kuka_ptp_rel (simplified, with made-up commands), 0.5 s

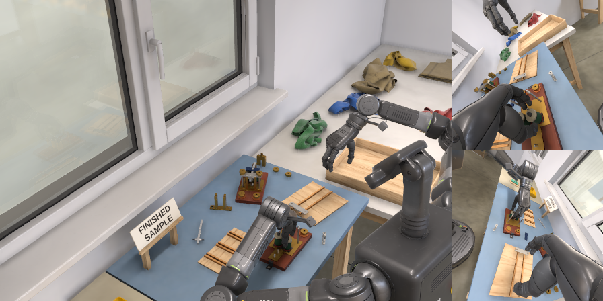R joints 125 66 -100 99 128 -76 -42, 448 -266 190, 0 0 -100, 26 96 0, 69, tips 15 5 125, 24 88 125, 6 89 125, -10 40 66, -22 39 59. L joints 73 37 -58 123 72 -77 14, 409 34 71, 2 -3 -100, -45 89 -3, 37, tips 15 -21 124, 24 -72 125, 6 -73 126, -10 -41 63, -22 -39 56. Torso joints 216. Base. Camera -361 931 1167, 64 -54 -54, -67 -75 -4

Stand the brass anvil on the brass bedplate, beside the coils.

R: GRIP(69.3)
L: PTP_REL {A1 0.94, A2 -0.09, A3 0.59, A4 -0.01, A5 1.04, A6 -0.77, A7 0.27}
L: SET_ring({ring_x 0.1, ring_y -0.2, ring_z 2.3})
L: SET_little({little_x 0.6, little_y 0.3, little_z 2.8})
